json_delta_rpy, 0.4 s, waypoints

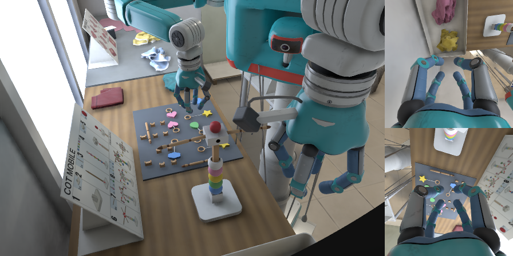R 335 -178 311, -1 0 -100, 36 -93 -1, 30, tips 0 -22 123, 22 0 124, 0 22 124, -22 0 123. L 603 220 494, 0 0 -100, 0 -100 0, 30, tips 0 22 123, 22 0 123, 0 -22 123, -22 0 123. Base. Camera 872 258 771, -61 -50 -62, -60 80 -6

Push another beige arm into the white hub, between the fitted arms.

{"right": {"position": {"x": -4.8, "y": -4.2, "z": -76.1}, "rotation": {"roll": 0.0, "pitch": -0.3, "yaw": -31.8}, "thumb": {"thumb_x": 0.0, "thumb_y": 0.2, "thumb_z": -0.1}, "index": {"index_x": 0.9, "index_y": 0.0, "index_z": -0.7}, "middle": {"middle_x": 0.0, "middle_y": -0.1, "middle_z": 0.0}, "ring": {"ring_x": -0.4, "ring_y": 0.0, "ring_z": -0.8}}, "left": {"position": {"x": 0.9, "y": 0.8, "z": 0.0}, "index": {"index_x": 0.3, "index_y": 0.0, "index_z": 0.1}, "middle": {"middle_x": 0.0, "middle_y": -0.5, "middle_z": -0.3}, "ring": {"ring_x": -0.3, "ring_y": 0.0, "ring_z": 0.1}}, "base": {"forward": -0.5, "left": 0.0, "turn_left": 0.0}}
